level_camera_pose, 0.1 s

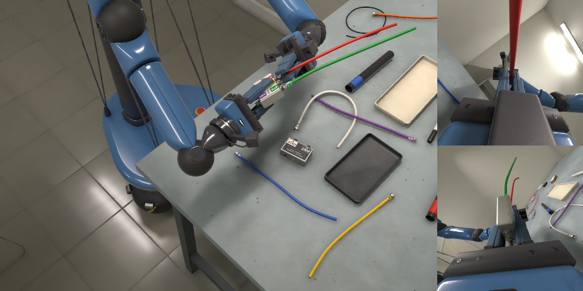R 103 710 628, 71 -15 69, 54 75 -39, 24. L 138 706 670, -41 -26 -87, -54 -70 46, 10. Base. Camera 932, -1 83 56, 100 1 0
R526677407571485569554575461024 L535677417459474413446430546010 B500500500

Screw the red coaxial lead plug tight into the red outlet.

R526677407571485569554575461001 L534676417459474413446429546021
